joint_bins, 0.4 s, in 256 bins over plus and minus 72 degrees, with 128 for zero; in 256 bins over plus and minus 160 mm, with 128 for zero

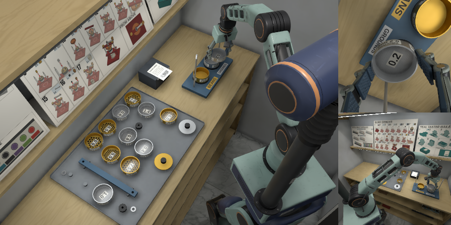R joints 8 53 0 71 1 47 -4, 686 -90 126, 16 -1 -99, 9 100 0, 79. Torso joints 386. Base. Camera -323 571 1252, 55 -22 -81, -37 -93 0

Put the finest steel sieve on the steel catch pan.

125 139 127 110 128 135 132 132 128 128 128 128
